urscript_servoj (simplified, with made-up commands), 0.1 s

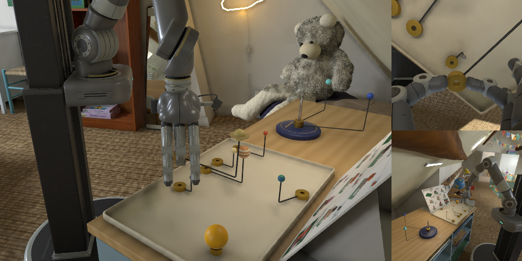R joints 33 30 -34 113 12 49 -1, 298 -436 821, 0 -2 -100, -5 -100 1, 27, tips 0 -26 157, 30 95 176, 0 24 159, -30 95 176. Torso joints 656. Base. Camera 238 -1188 1207, 12 92 -38, 99 -13 0
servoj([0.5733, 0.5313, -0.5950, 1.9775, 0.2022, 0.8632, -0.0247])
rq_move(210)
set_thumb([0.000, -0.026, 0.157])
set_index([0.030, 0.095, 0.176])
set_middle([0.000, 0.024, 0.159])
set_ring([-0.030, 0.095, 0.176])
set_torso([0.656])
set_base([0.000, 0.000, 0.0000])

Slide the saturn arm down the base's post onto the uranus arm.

servoj([0.4739, 0.4905, -0.6044, 1.9786, 0.1525, 0.9036, 0.0451])
rq_move(235)
set_thumb([0.000, -0.015, 0.152])
set_index([0.030, 0.094, 0.176])
set_middle([0.000, 0.004, 0.149])
set_ring([-0.030, 0.094, 0.176])
set_base([0.000, 0.000, 0.0003])
